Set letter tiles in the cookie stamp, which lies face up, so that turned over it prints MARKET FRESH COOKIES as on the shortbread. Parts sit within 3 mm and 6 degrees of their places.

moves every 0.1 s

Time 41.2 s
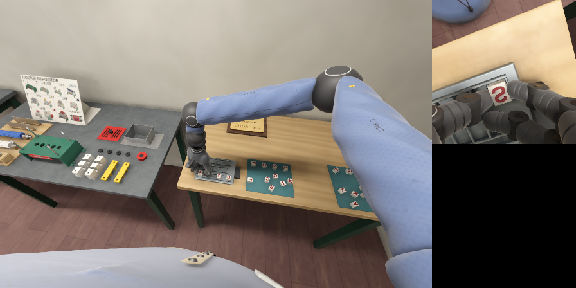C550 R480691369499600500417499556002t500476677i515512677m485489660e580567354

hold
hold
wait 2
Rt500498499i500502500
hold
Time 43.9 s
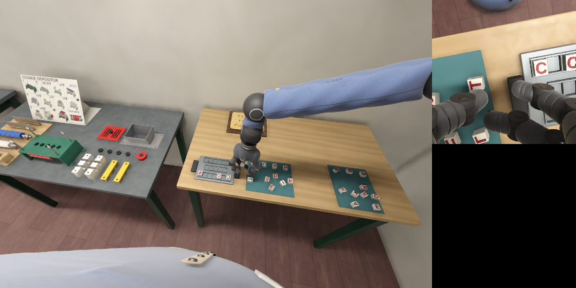C550 R531677362499600501409499541012t500470677i515518678m485489660e629546336

R562500490500494500500e552495463
R562499491500494500500e550493461
R562499491500495499500e547493460
R562499491500494499500e543494459
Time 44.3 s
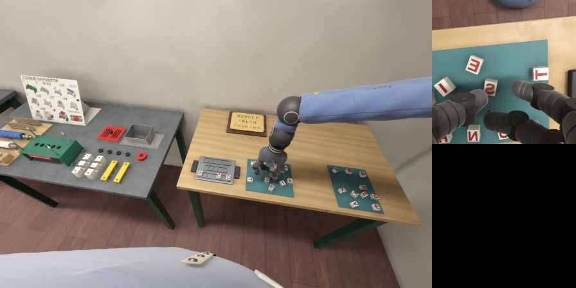C550 R561678358499600501405498532012t500470677i515518678m485489660e650543320

R562499491499494499500e542493457
R562499491499494500500e541494454
R562498491500494500500e539495452
R562499491500494499500e535497453
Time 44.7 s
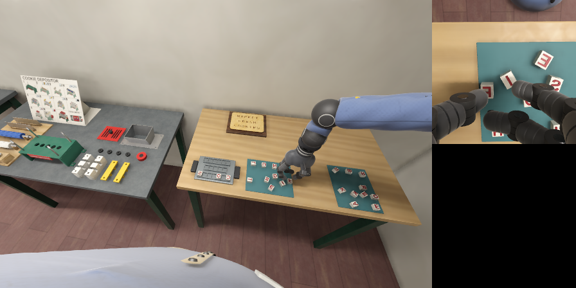C550 R587678355498600500403498523012t500470677i515518678m485489660e667541302

R562499491500494499500e531496454
R562498491500494499500e529496453
R562497492500494500500e526496454
R562500491500494500500e524503454
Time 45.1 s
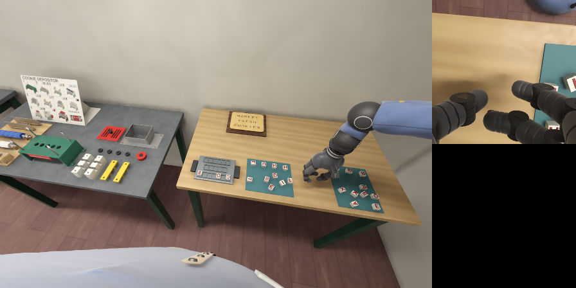C550 R614678351498600500401498514012t500470677i515518678m485489660e679538282

R562501491500494499500e521507457
R562505490500494499500
R554509493500495499500e514516467
R544513494500496499500e511521473
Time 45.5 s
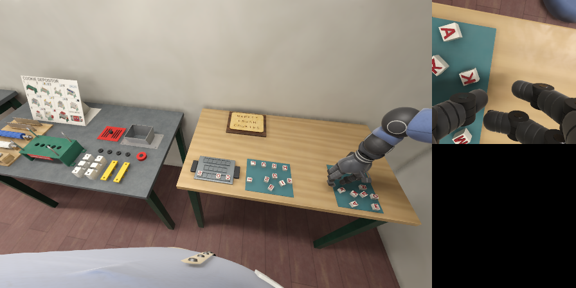C550 R639680348498600500400498506012t500470677i515518678m485489660e686542265

R529514495500497499500
R518513497
R508508498
hold
